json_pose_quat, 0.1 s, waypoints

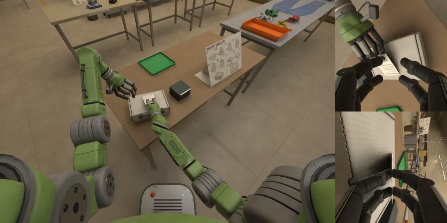R 612 106 113, 88 28 -37, 36 11 93, 0, tips 19 -3 145, 18 7 145, -18 6 145, -18 -3 145. L 590 207 213, 3 -45 -89, 8 89 -45, 30, tips 18 23 147, 18 -22 146, -18 -23 146, -18 23 147. Base. Head 0 55. Camera 106 1 745, 57 0 -82, 0 -100 0
{"right": {"position": [0.612, 0.106, 0.113], "rotation": [0.329, 0.488, 0.670, 0.452], "gripper": 0.000, "thumb": [0.019, -0.003, 0.145], "index": [0.018, 0.007, 0.145], "middle": [-0.018, 0.006, 0.145], "ring": [-0.018, -0.003, 0.145]}, "left": {"position": [0.590, 0.207, 0.213], "rotation": [0.022, 0.034, 0.972, -0.231], "gripper": 0.030, "thumb": [0.018, 0.023, 0.147], "index": [0.018, -0.022, 0.146], "middle": [-0.018, -0.023, 0.146], "ring": [-0.018, 0.023, 0.147]}, "base": [0.000, 0.000, 0.000], "head": [0.000, 0.961]}

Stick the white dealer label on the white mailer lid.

{"right": {"position": [0.613, 0.103, 0.113], "rotation": [0.326, 0.484, 0.673, 0.454], "thumb": [0.019, 0.024, 0.126], "index": [0.018, -0.033, 0.113], "middle": [-0.018, -0.035, 0.113], "ring": [-0.018, 0.034, 0.116]}, "left": {"rotation": [0.022, 0.034, 0.972, -0.230], "index": [0.018, -0.023, 0.147], "middle": [-0.018, -0.023, 0.147]}, "head": [0.001, 0.961]}
